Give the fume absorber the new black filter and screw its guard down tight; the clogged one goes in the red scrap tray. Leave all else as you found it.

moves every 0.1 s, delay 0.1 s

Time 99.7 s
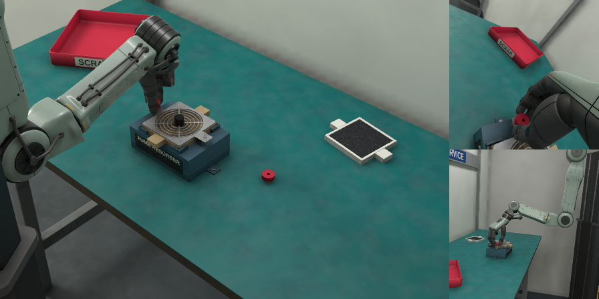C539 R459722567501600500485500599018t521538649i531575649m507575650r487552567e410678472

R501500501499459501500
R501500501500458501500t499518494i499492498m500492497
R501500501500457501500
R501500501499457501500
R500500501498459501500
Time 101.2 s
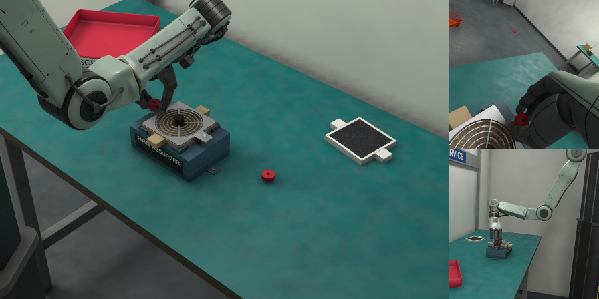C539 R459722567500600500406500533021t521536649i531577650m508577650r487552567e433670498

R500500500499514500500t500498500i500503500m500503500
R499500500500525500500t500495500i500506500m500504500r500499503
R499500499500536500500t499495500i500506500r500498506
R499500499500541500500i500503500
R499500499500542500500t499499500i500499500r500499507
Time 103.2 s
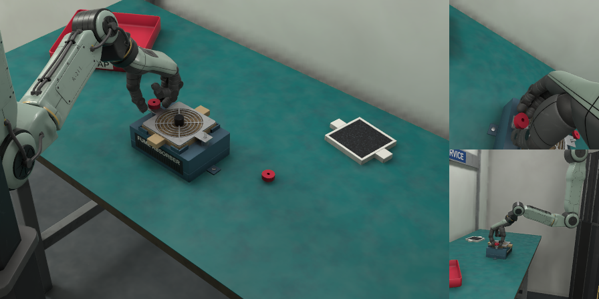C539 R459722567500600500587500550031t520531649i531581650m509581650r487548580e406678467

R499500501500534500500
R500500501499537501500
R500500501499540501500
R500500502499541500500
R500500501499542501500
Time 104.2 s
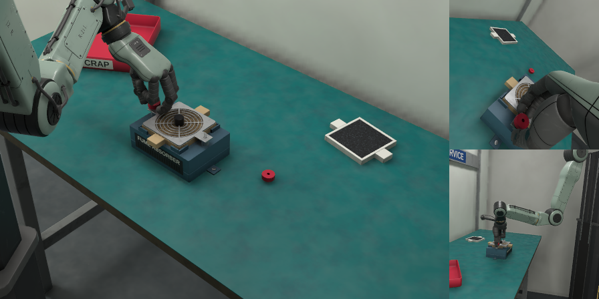C539 R459722567500600500586500448031t520531649i531581650m509581650r487548580e412674495

hold
R500500501500499500500t500502500i500499500m500498500
R500500501500497500500t500505500i500496500m500495500
R500500500500492500500t500505500m500495500
R500500499500486500500t500505500i500496500m500495500
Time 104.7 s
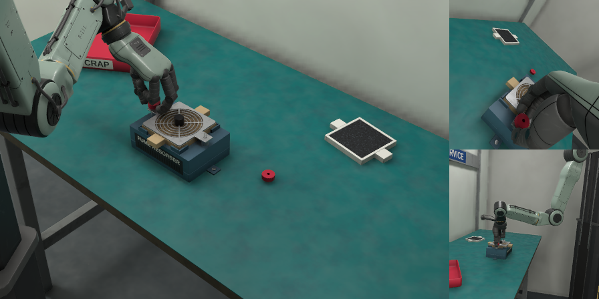C539 R459722568499600500588500452026t520534649i531579650m509578650r487548580e412674495

R499500499500475500500t500504500i500496500m499500500
R499500499500464500500t500506498i499498499m499496498
R500500499501459500500t501519494i498492498m499490496r500500497
R500500499501459500500t502530488i498486495m499484493r500500496
R500499499501463499500t502530488i498486495
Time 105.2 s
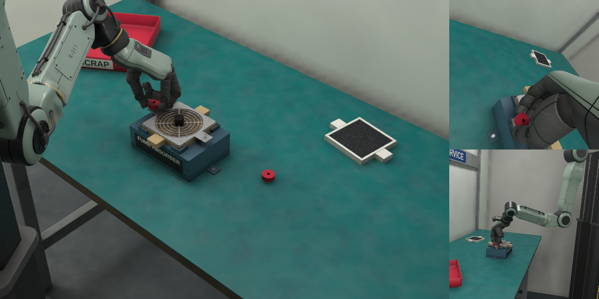C539 R458722567499600499600501501019t520537648i530576649m508575649r487548579e409677480

R501500500501466499500m500486494r500500496
R501499500501468500500t501527489
R501499500501470500500t501527490i498488496m500487495r500500497
R501499500501471500500t501525490r500501497
R501499500501472500500t500525491i498489496m500488495r500501497
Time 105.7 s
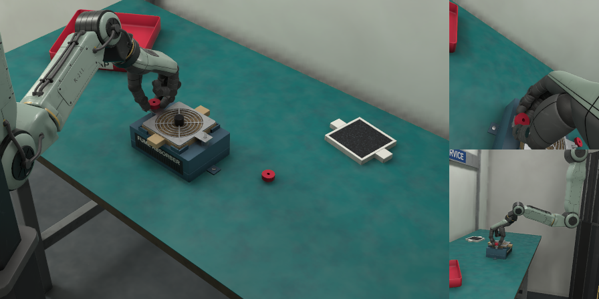C539 R458722567500600499576501565017t521538648i530575649m507574649r487548573e406678466

R501499500501473500500t500523491m500489495r500501497
R501499500501473500500t500523492i499490497r500501497
R501499500501472501500t500522492m500490495
R501499500500472501500r500501498
R501499501500471500500r500502499
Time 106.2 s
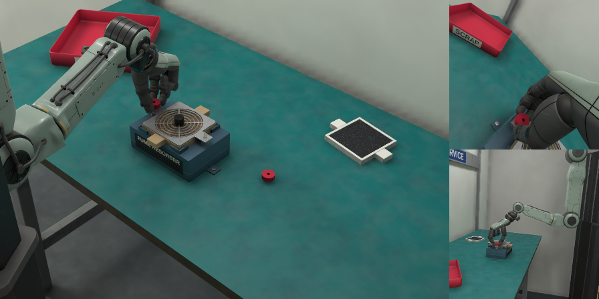C539 R459722567500600500533500595017t521538648i531575649m508575649r487550569e405678466

R501499501500470500500t500523492m500488496
R501499501500468500500t500525491i498489496m500488495
R501500501500465501500
R501500501500461501500
R501499501499459500500t500524491i498490497
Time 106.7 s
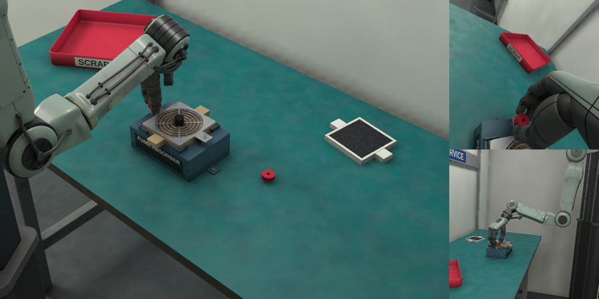C539 R459722567500600501472499596017t520538648i531575649m508575649r487552568e413678475

R500499501499458500500
R501500501499457501500
R501500501499457501500
R500499501499459501500
R500499501499474501500
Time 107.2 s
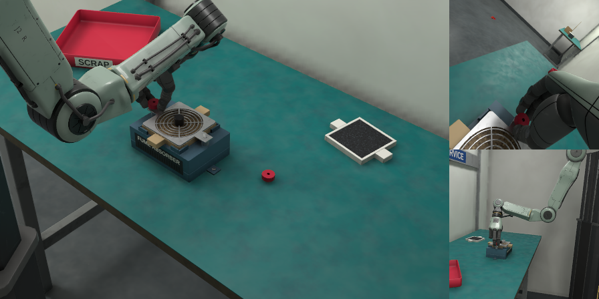C539 R459722567500600501412500547017t520538648i531575649m508575649r487552568e429673492

R500499501499490500500
hold
R499499500499500500500
Rt499519494i499491497m499491496
Rt499507498i500497499m500496499
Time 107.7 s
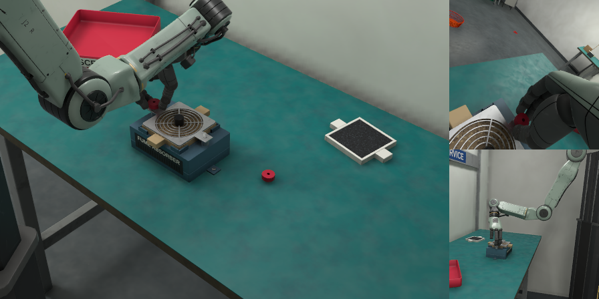C539 R459722567500600501405499532018t520538648i531575649m508575649r487552568e433670498

R500500501499501500500t500499500i500501500m501500500
Rm500501500
R500500500500502500500i499501500
R500500500500507500500t499500500i500501500m500501500
R500500500500514500500t500498500i500503500m500503500
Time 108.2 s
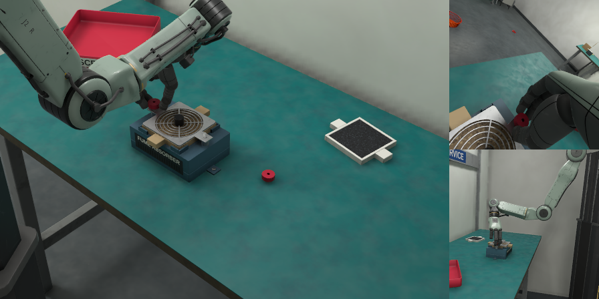C539 R459722567500600500406500534022t521536648i531577649m508576650r487552568e433670498

R500500499500526500500t500497500i500504500m500504500
R499500498500536500500i500504500
R498500499500541500500t500498500i500502500r500499501
R498500499500542500500t499498500m500501500r500498505
R499500499500541499500i500499500m500501500r500499506
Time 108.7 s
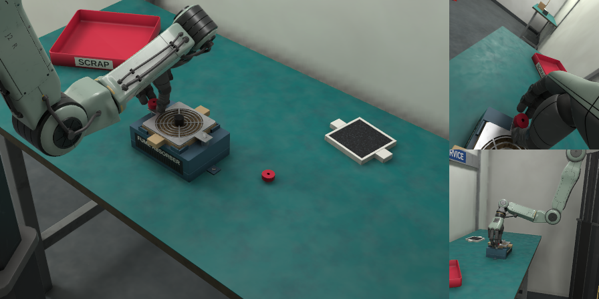C539 R459722567499600499442500582029t520533648i531582649m508580650r487551568e424675486

R500500500500539499500r500499506
R499500500501537499500r500499506
R499500500501534499500i500500501r500498505
R499500500500532500500r500499504
R499500500500530500500
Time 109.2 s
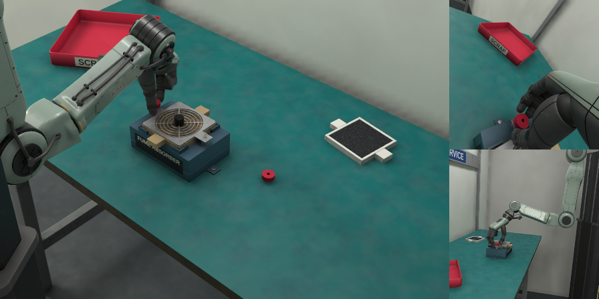C539 R459722567499600500509500600030t520532648i531581650m508581650r487549578e409678471

R500501500500528499500
R500500500500527499500r500500501
R499500500500527499500
R499500500500527499500
R499500501500527500500
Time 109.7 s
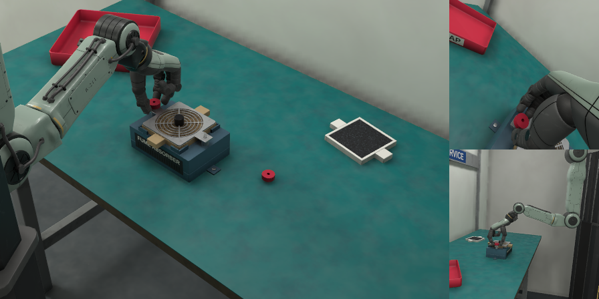C539 R459722567500600500558500581030t520532648i531581650m508581650r487549580e405678465

R500500501500527500500
R500501501500528500500
R499501500500529500500
R500499501500532500500
R500500501499534500500
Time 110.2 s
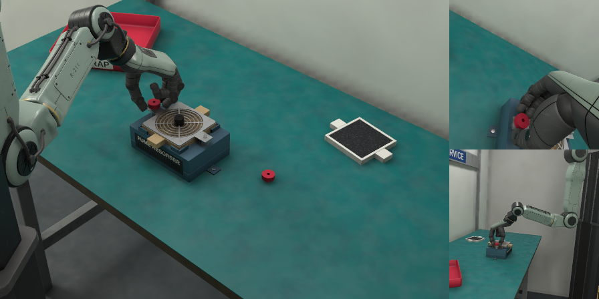C539 R459722567500600501589500545030t520532648i531581650m508581650r487549580e407678468

R500500501499537500500
R500500501499540501500
R500500501499541501500
R500500501499542501500
R500500501499531500500
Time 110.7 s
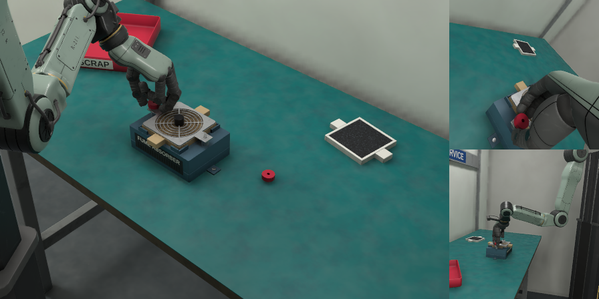C539 R459722567500600501595500467030t520532648i531581650m508581650r487549580e410676487

R500500501499514500500
hold
hold
hold
R500500500t500499500i500498499
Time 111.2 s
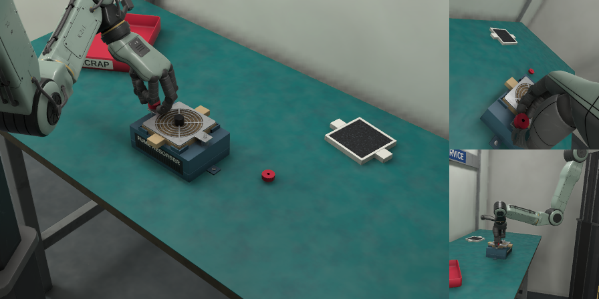C539 R459722567500600500586500449030t520532648i531581650m508581650r487549580e412674496

R500500500500499501500t500502500i500494499m500496500
R500500500500497501500t500504500m500495500
R500500500500492500500m500495500
R500500499500486500500i500500501m500495500
R500500500500475500500t500503500i500501500
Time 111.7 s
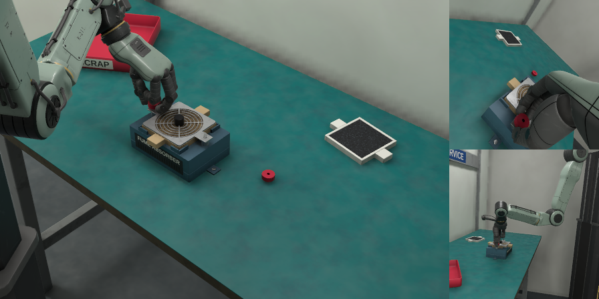C539 R459722567500600500589500454023t520534648i531576650m508577650r487549580e412675494

R500500500500464500500m500501500
R499500499501459500500t500505499i499496499m500497499
R499500499501460500500t501518494i498489497m499490495r500500497
R500500500501463500500t503530489i498483495m499483493r500500496
R500500500501466500500t503532487i498482494m499482492
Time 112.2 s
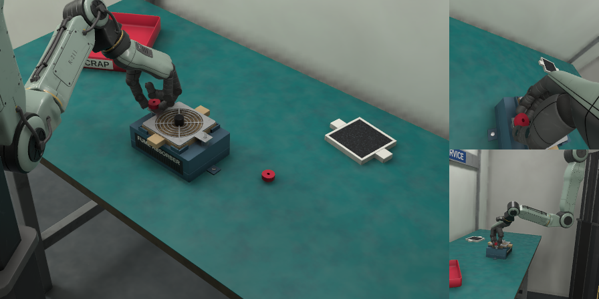C539 R458722567499600499597501523018t521537648i530575650m508575649r487549578e408678476

R500499499501468500500t502531488m500484493r500500497
R500499500501470500500t502529489i497485495m500485494r500500497
R500500500501471500500t502526490i497486495m500486494r500500497
R500500500501472500500t502524492i497488496m499488495r500500497
R500500500501473500500t501520493i498490497m499489496r500501497
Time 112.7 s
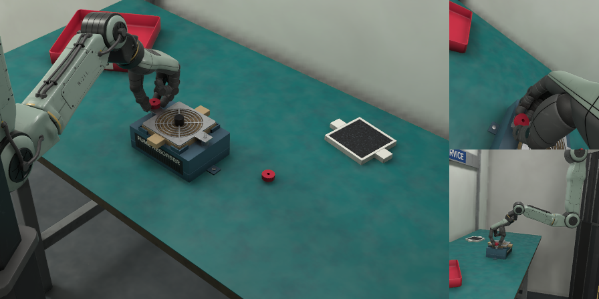C539 R459722567499600500568501573017t520538648i531574650m508574650r487549573e405678466

R500500500500473500500t501518494i498491497m499490496r500501497
R500500500500472500500t501516495m500491496r500501497
R500500500500472500500t501515496i499492498m500492497r500501497
R500500500500471500500t501516495
R501500499500470500500t501518494i499491497m500491496r500502498
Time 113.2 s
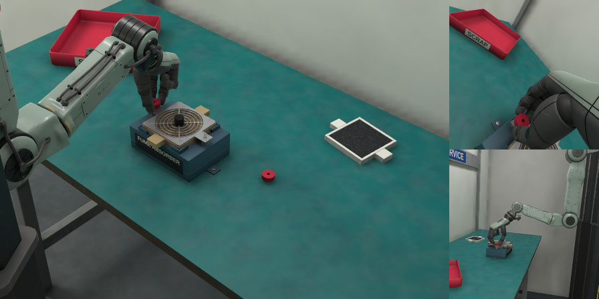C539 R459722567500600500522500598018t520537648i531574650m508574650r487550568e406678467

R501500499500468500500
R500500500500465500500
R500500500500462501500t501519494i498490497m499490496
R501500500499459501500t501521494m499489496
R501499500499458500500t502522493i498489496
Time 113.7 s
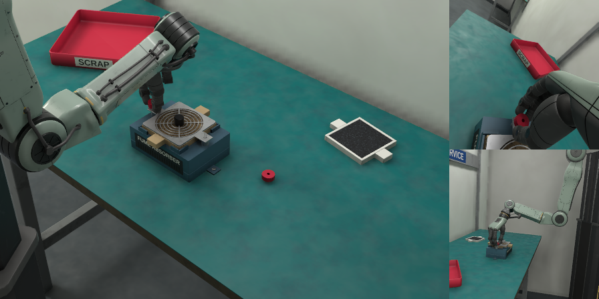C539 R459722567500600500464499593018t520537648i531574650m508574650r487552567e416677478

R501498500500458500500
R501498501500458500500t501520493i498489496
R501497501499459500500t501519494i498490497m500490496
R500497501499473500500t501518494
hold
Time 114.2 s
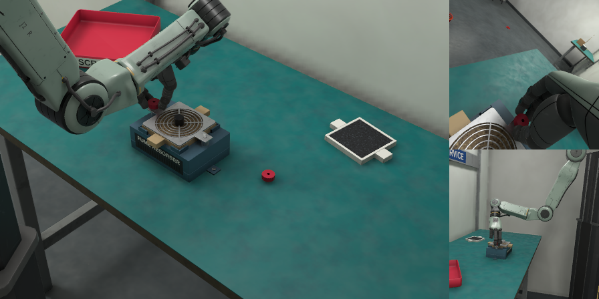C539 R459722567500600501408499540017t520537648i532574650m508574650r487552567e432671496

R500497500t500517495i498490497m500491496
Rt500516495i498491497
R500498500t500513497i498493498m500493497
R500499500t500505499i499497499m500497499
R500501500t500500499i500501500m499500500
R500501500500501500500t500500499m500501500
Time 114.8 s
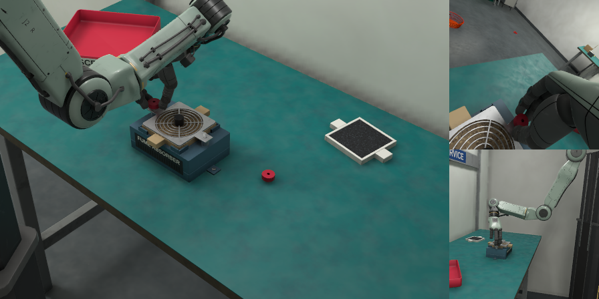C539 R459722567499600500405500532018t521537648i531574650m509574650r487552567e433670498

R500500500500502500500t500500499i500501500m500501500
R500501500500507500500t500499500i500501500m500501500
R500501499500514500500t500498500i500503500m500503500
R500500499500526500500t500495501i500506500m500507500r500499503
R499500499500536500500t499495501i499506500m500505500r500498506
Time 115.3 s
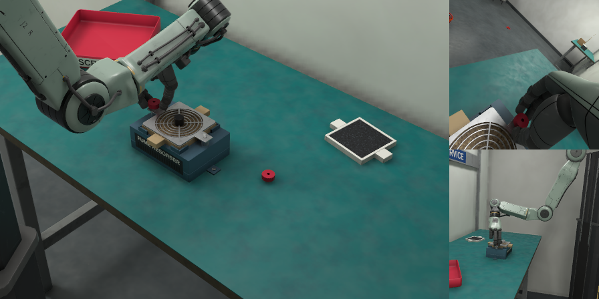C539 R459722567500600500410500543023t521534648i532577650m508577650r487552567e431671495

R499500499500541500500t499497501i499503500
R499500499500542500500t499500500m500500499r500499507
R499500499500541500500r500499506
R499500500500539499500r500499506
R499500500500537499500
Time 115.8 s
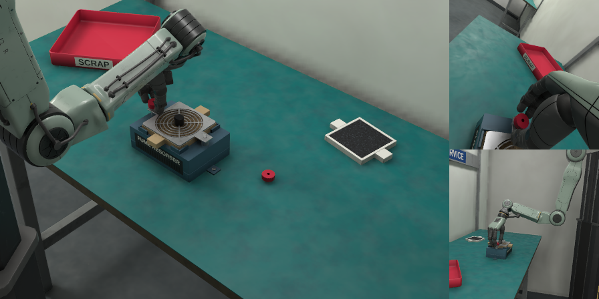C539 R459722567499600499462500593032t519531649i531582650m508581650r487550576e417677479

R499500500501535499500r500499502
R499500500501532499500
R499500500500530500500
R500500500500529500500
R500501500500528499500
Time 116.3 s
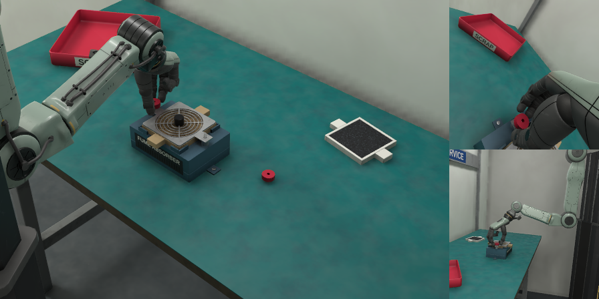C539 R459722567499600500526501597032t519531649i531582650m508581649r487548580e406678468

R499500500500527499500
R499500500500527499500
R499500500500527500500
R499501501500528500500
R500500501500529500500
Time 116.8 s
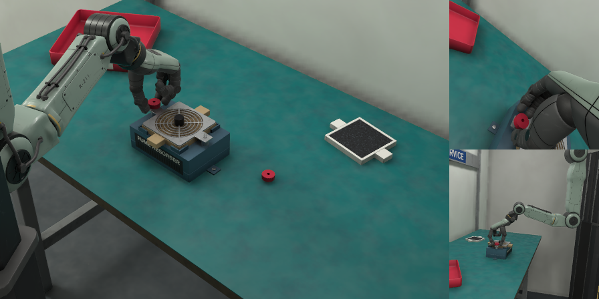C539 R459722567499600500571500571031t519531649i531582650m508581649r487548580e405678465

R500500501499529500500
R500500501499531500500
R500501501499534500500
R500500501500537500500
R500500501500540500500
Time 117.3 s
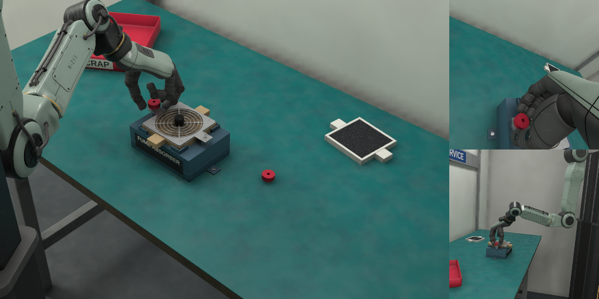C539 R459722567500600500597500526031t519531649i531582650m508581649r487548580e408678474

R500500501499542501500
R500500501499542501500
R500500501499529501500
R500500500499512501500
hold
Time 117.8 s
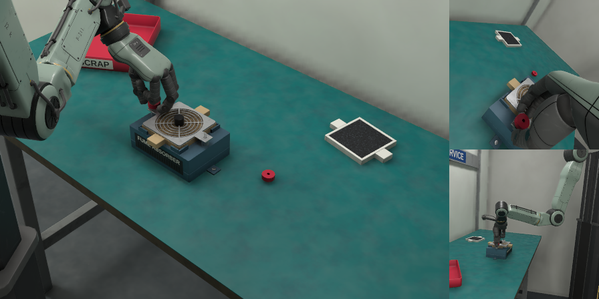C539 R459722567501600501589500454031t519531649i531582650m508581649r487548580e412674494

hold
hold
R500500501
hold
R500500501
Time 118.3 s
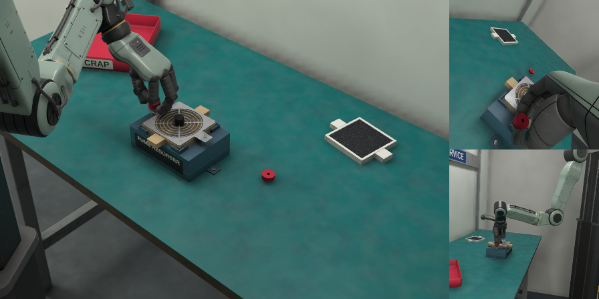C539 R459722567500600500586500449031t519531649i531582650m508581649r487548580e412674495

hold
hold
R499500500500499500500t500502500i500497500m500498500
R499500500500497500500t500505500i500495500m500496500
R500500500500493500500i500494500
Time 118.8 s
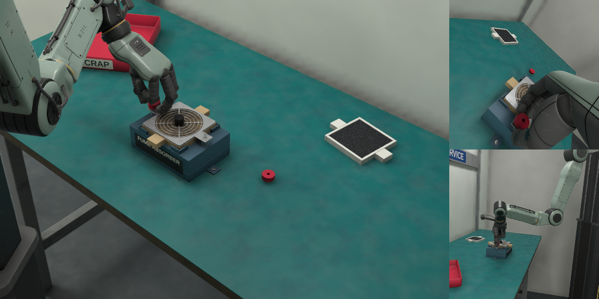C539 R458722568500600500586500450031t519531649i531581650m508581649r487548580e412674496

R500500499500487500500t500504500i500494500m500496500
R500500500500475500500t500504500m500501500
R500500499500464500500t500505499i500496499m500498499
R499500499501459500500t502518494i498490496m499491496r500501497
R500500499501460500500t503530488i498484494m499485494r500500496
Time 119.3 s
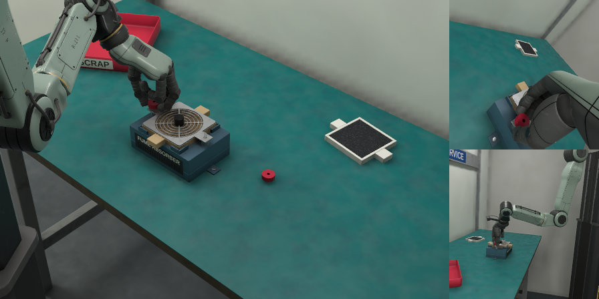C539 R459722567499600499599501485021t520536649i531575651m508578649r487548580e410677485

R500499499501462500500
R500499499501465499500t502529489i498483495m500486495r500500497
R501499500501467499500r500500497
R501499500501470500500t502527490i497485495m500487495r500500497
R501499500501472500500t502525491i497487495m499489495r500500497
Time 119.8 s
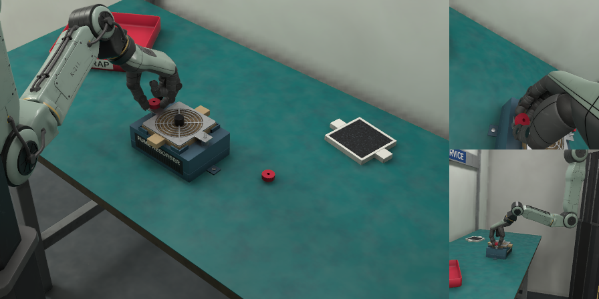C539 R458722567500600499585501552017t520538648i532573650m508575649r487549575e406678468

R501499500501472500500t501521493i497490496m499491496r500501497
R501499500501472500500t501518494i497491497m500493497r500501497
R501499500501473500500t500516495i498492497m500494498r500501497
R501499500500473501500r500501497
R501499500500472501500t500517495i498491497
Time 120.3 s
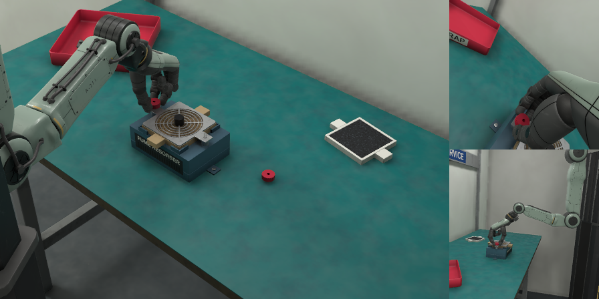C539 R458722567500600500551500586018t520538648i531574650m508575649r487549570e405678465

R501499501500471500500t501519494i498490497m500492497r500502499
R501499501500470500500t501520494i498489497m500491497r499502499
R501499501500468501500t501521493
R501500501500465501500m500492497
R501500501500462501500t500519494i498490497
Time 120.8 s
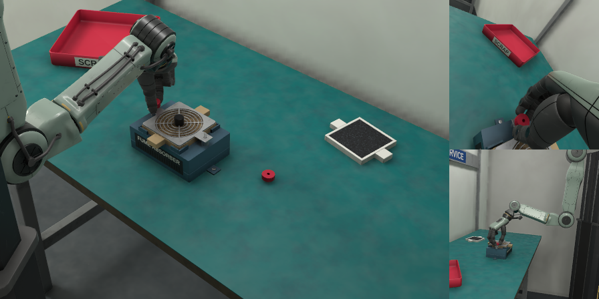C539 R459722567500600500492500600018t520538648i531574650m508575649r486552567e410678473

R501499501499459501500
R501499501499458501500t500517494i499491497m500494497
R501498502499457501500t500517495
R501497502499457500500t500516495i499492497
R501497502499461501500t500518495i498491497
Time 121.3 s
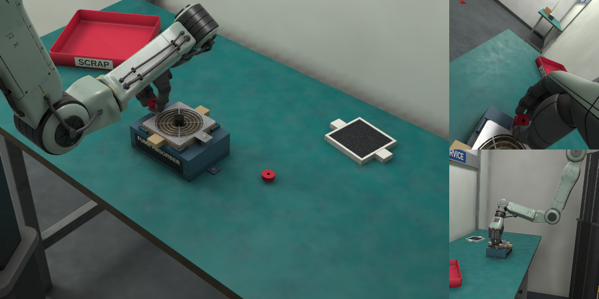C539 R459722567500600500425500566018t520537648i531574650m508575649r486552567e426674489

R500497502499475501500
Rt500520494i498490497m500493497
hold
hold
R500498501t500510497i499495498m500496498
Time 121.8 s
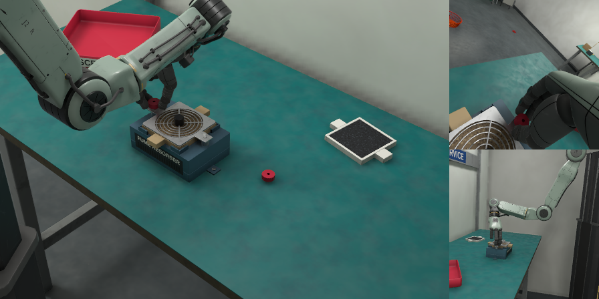C539 R459722567500600500406500534018t520538648i531574650m508575649r486552567e433670498

R500500501500501500500t500499500i499500500m499500500
Ri500501500m500501500
R500499501499503500500
R500500501499508500500t499500500i500501500m500501500
R500500500500515500500t500499500i500501500m500501500
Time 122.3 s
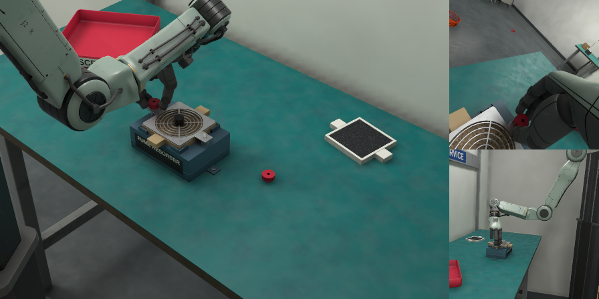C539 R459722567500600501406500535021t521535649i531576650m508576649r486552567e433670497

R499500500500527500500t499496500i500505500m500505500r500500501
R499500499500537500500t499495499i500506499m500504500r500498505
R499500499500541500500t499496500r500499506
R499500499500541500500t499499500i499502500r500499506
R499501499500540500500r501499506
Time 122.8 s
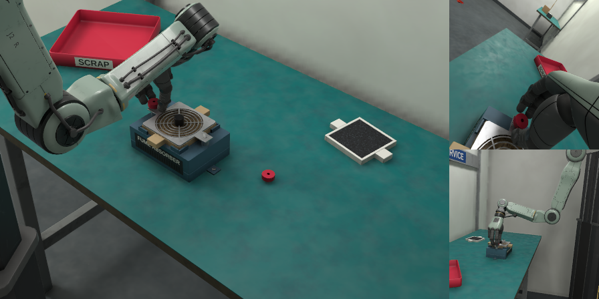C539 R459722567500600500432500574030t520531648i531581650m508581649r486551570e423675485

R499501500500539500500r501498505
R499500500500537499500i500499500m500501501r501498505
R499500499500534499500r500499503
R499500499500532499500
R499500500500530499500
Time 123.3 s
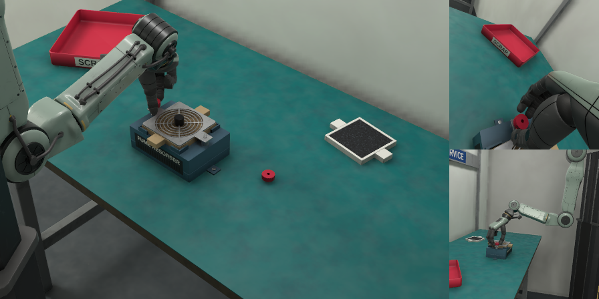C539 R459722567499600499505501600032t519531649i531582650m508582650r487549579e409678471

R499500501500528499500
R499501500500527500500
R499500500500527500500
R499501500500527499500
R500501500500527499500
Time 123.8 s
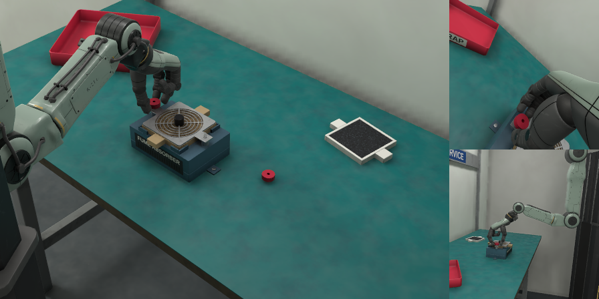C539 R459722567499600500552501585032t519531649i531582650m508582650r487549580e405678465

R500500500500528500500
R499500501500530500500
R499500501500531500500
R500500502499533500500
R500500501499536501500
